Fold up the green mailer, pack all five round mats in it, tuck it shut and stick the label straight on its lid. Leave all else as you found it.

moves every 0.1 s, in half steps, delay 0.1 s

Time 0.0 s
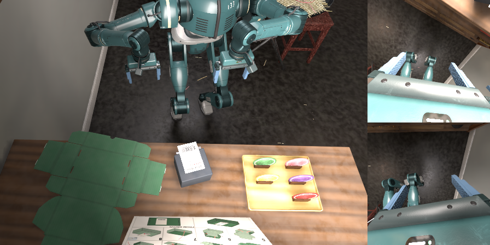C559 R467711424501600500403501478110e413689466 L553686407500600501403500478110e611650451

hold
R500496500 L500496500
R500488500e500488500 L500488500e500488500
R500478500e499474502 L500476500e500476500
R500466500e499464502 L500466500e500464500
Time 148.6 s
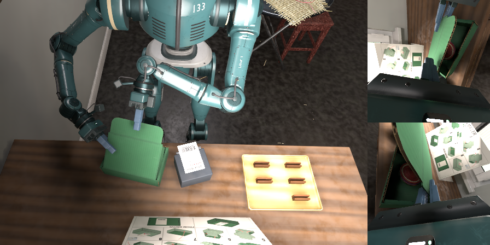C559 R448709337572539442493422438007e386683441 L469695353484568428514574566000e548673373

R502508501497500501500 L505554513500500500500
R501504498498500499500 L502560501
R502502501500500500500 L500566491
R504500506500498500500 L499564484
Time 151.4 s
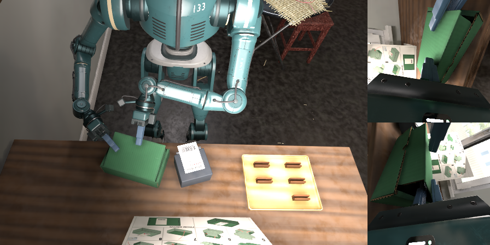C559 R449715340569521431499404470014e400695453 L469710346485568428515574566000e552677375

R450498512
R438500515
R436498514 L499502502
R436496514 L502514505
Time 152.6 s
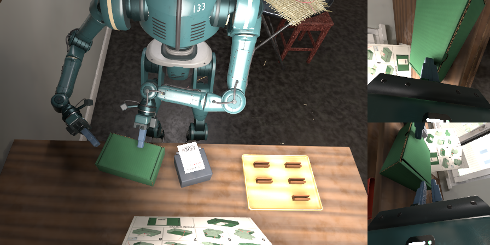C559 R429714345569521431500404471014e397691457 L469719348485568428515574566000e553680377

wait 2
R496488498513506500486 L506464507495502502522
R495474497528514502500 L516430514487506505500
R495468496531516504500 L542434519484508506500
R498470495531516505500e424412482 L569462521483506503500
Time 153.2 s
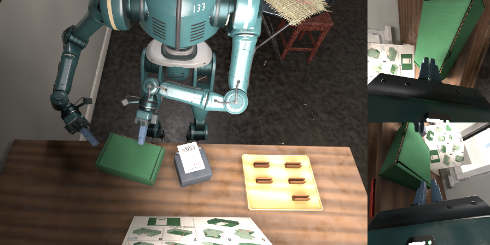C559 R428711345565530430498409459014e388682458 L472710350481563425515578561013e558678375

R505474489531516504500e423400462 L586486520483506503500
R512480484531516504500e434400443 L590496520482506505500e599490506
R516486481531516504500e452416433 L592502521484506506500e601488514
R516492479531516504500e475450440 L592502521484506506500e603486521
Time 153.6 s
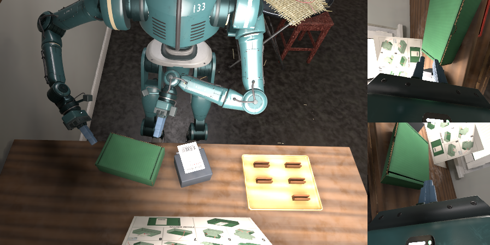C559 R431705341555550433494422437000e374662447 L493707355474551418514586549022e578676377

R516496479532518502500e497496450 L592502521484508506500e603482530
R519498478531518504500e512530455 L590500520483508503500e602476537
R519500478531518504500 L590502520483506503500e598472546
R520500476531518504500 L584502519485506504500e590468549
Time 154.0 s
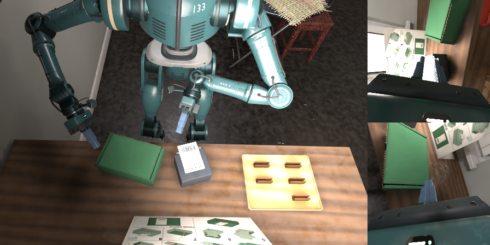C559 R436704337547566441487439422000e375665436 L512707359468540414514592537022e601671384

R522500477531518504500 L551502513492504503500
R524500478531516504500 L518500504
R522500477531516504500
R521500479530514503500 L498500499
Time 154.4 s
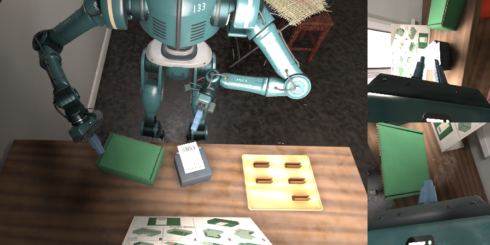C559 R440705332540578452480456413000e382673422 L519707361466536413513593534022e608668389

R514498489519508502500
hold
R500500500
hold
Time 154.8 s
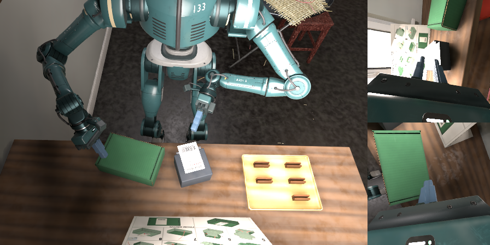C559 R442704330537584459476466409000e385674417 L519707361466536413513593534022e608669389

L501504498497500501500
L502520496489500504500
L504538495481500507500
L505546494478502510500
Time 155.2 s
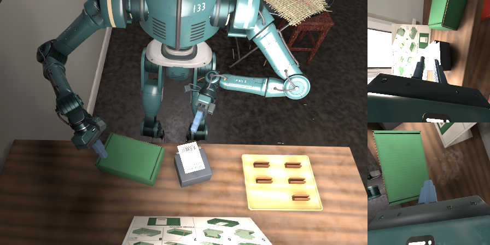C559 R443704330537583459476466409000e385674417 L519710360466531411511595529022e607672390

L502544490476502509500
L494534480476502509500
L488520468479502508500
L486508463489500506500e478506485
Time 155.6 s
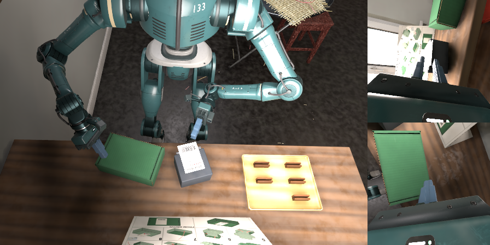C559 R443704330537583459476466409000e385674417 L519718357463512408505599511022e604677392

L487502465496500503478e482498481
L492500479e492496489
hold
L500500500
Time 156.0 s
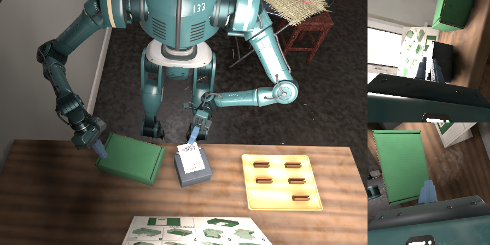C559 R442704330537583459476466409000e385674417 L517719351463508408503600508001e602677389

hold
hold
hold
L500480500
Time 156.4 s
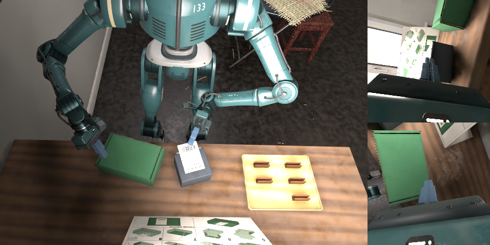C559 R443704330537583459476466409000e385674417 L517719351463508408502600508000e602677389

L497456501501502498500
L488436503501510498500
L473430501500518500500e518456480
L446452497500524500500
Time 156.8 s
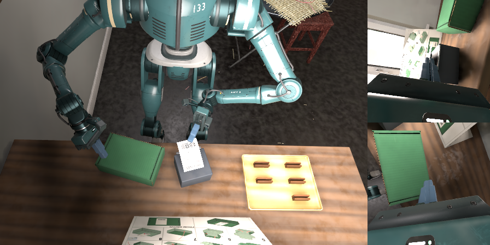C559 R443704330537583459476466409000e385674417 L515709351458509410503600508000e605670387

L422480497500524500500
L410496498498524499500
L408500499500524500500e446502464
L410500498500524500500e444496463
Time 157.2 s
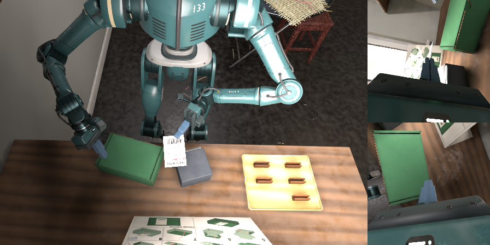C559 R443704330537583459476466409000e385674417 L496704351441508420505600507000e596670380

L410500498500524500500e445496468
L410504498500526500500e445500472
L411510501500526500500e443502476
R500500500 L413524501502524501500e442506482
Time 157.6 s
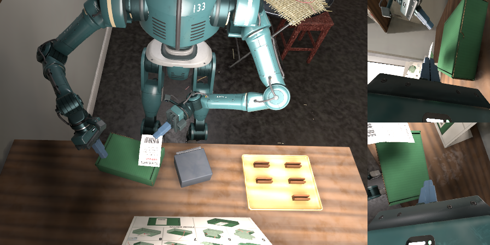C559 R443705330537584459476466409000e385674417 L479705350429508430506600506000e584670374

L424532502502522501500e445510490
L454524503501514498500
hold
hold
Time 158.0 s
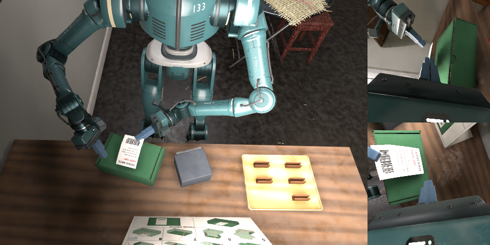C559 R442705330537583459476466409000e385674417 L465710351420508440506600505000e576672373

hold
hold
hold
R529506496 L497514496
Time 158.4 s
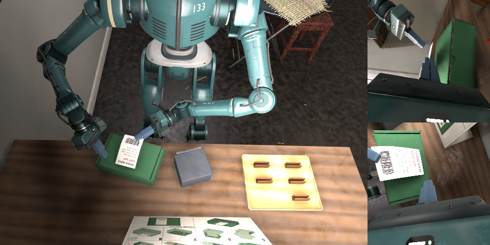C559 R443705330537583459476466409000e385674417 L466710351420509440507600506000e576671373

R558512489 L494528495
R569518486 L495528497
R562526485 L498520499
R551540484
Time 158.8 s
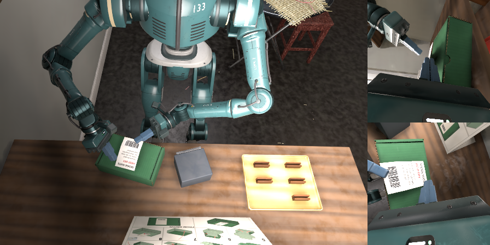C559 R456708328537584459476466409000e393680410 L465715350420508440507600505000e575674374

R538548485 L500504500
R522544490
R508534497
R500518500
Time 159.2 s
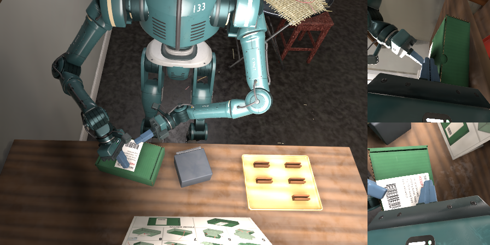C559 R461717325537583459476466409000e398684409 L465716350421509440507600506000e574675374

L498498504499502502514
L498496504499502502513
R497508501 L504492506501500498500
L532490521505500494500
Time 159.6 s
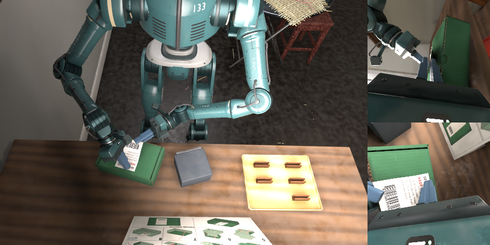C559 R461717325537583459476466409000e398684409 L465715350421509440507600506014e575674374

L560490546509500491500e557474500
R495508497499502502500 L575484561510502487500e569466503
R497506501 L576476555509500486500e570464506
R501494512 L572472553509500486500e566462509
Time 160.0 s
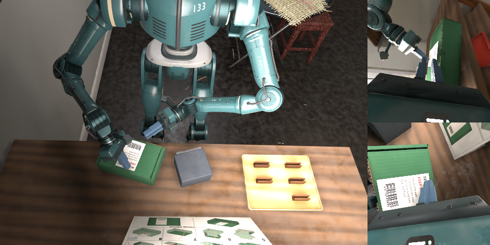C559 R461717326537583458475466409000e398684409 L478712360421518441514598512013e588668375

R505482527 L567470551510500487500e559460510
R512484545 L543478531506500492500
R513496552
R508514535
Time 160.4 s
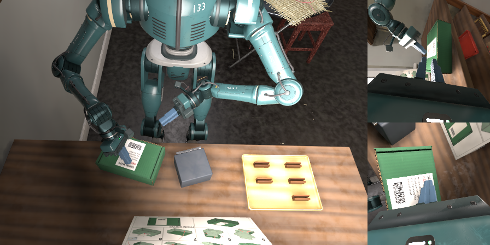C559 R463715333537583459475466409000e395684413 L489707368423527442521596517013e597662376

R503524512
R502518501
R501504503
R503490512
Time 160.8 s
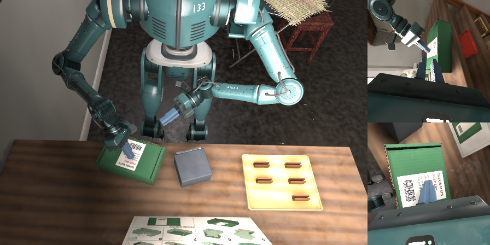C559 R464718336537583458475465410000e395685415 L489707368423527442521596516013e597662376

R507480523
R512482541
R514496551
R510514536
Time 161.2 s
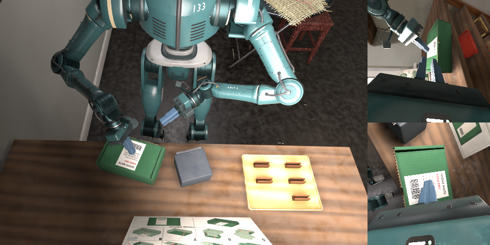C559 R465715342537583459475466409000e393684419 L489707368423527442521596516013e597662376

R503524512
R502518501
hold
R500502500
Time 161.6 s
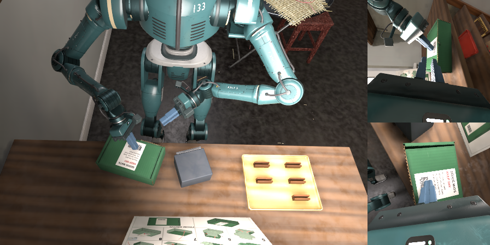C559 R466718345537583458475466409000e393685420 L489707368423527442521596516013e597662376

hold
R500504500
R500506500
R500510500
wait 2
R496464505502500501530 L500502500500500500517
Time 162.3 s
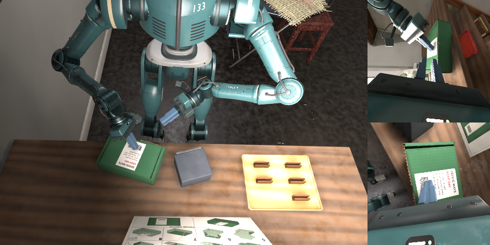C559 R466718345537583458475465410000e393685420 L489707368423527442521596516013e597662376

R486424511
R465412528
R443430551
R431442563
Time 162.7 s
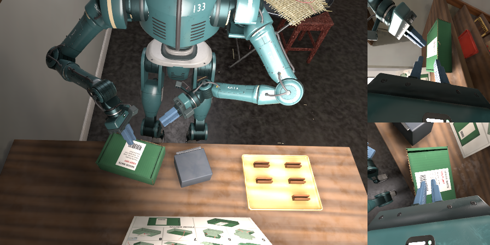C559 R461704350536584459475466409022e384676423 L489707368423527442521596516030e597663376

R434454562501500498500e430410573
R459472540
hold
hold
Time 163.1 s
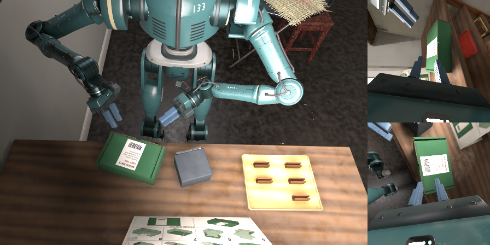C559 R450696361537583459475466409030e375663433 L489707368423527442521596516030e597663376

hold
hold
hold
R500500500 L500500500
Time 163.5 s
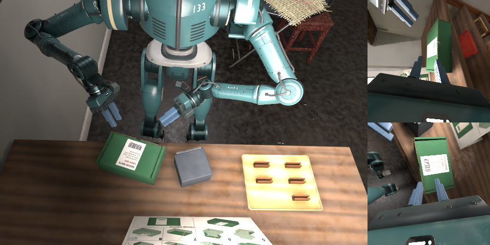C559 R450697360537583459475466409030e375663433 L489707368423527442521596516030e597663376

hold
hold
hold
hold
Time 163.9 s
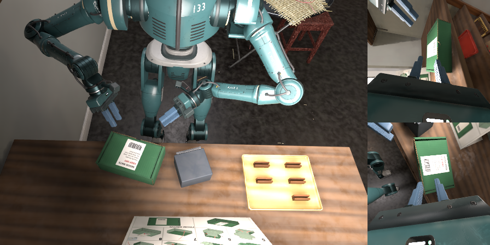C559 R450697360537583459475466409030e375663433 L489707368423527442521596516030e597663376

hold
hold
hold
hold
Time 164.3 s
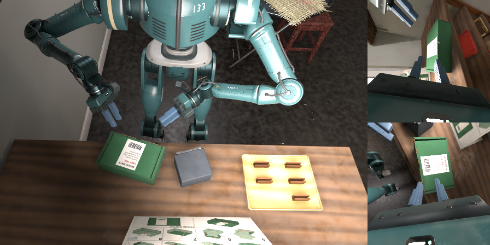C559 R450697360537583459475466409030e375663433 L489707368423527442521596516030e597663376

done
